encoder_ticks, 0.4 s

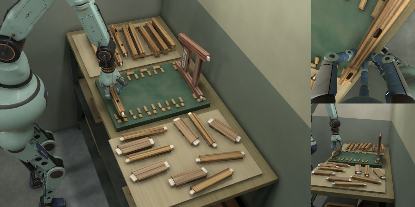R joints 22 27 127 6 17 154, 363 -153 74, 7 -3 -100, -100 2 -7, 16, tips 0 -26 146, 7 9 142, -6 9 142. Torso joints 308. Base. Camera -10 -1339 1315, 31 62 -72, 92 -39 7
2298,2354,3498,2113,2236,3798,16,0,-26,146,7,9,142,-6,9,142,308,0,0,2048

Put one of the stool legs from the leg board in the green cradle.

2291,2372,3479,2082,2269,3826,13,0,11,122,5,-16,132,-5,-16,133,308,0,0,2048
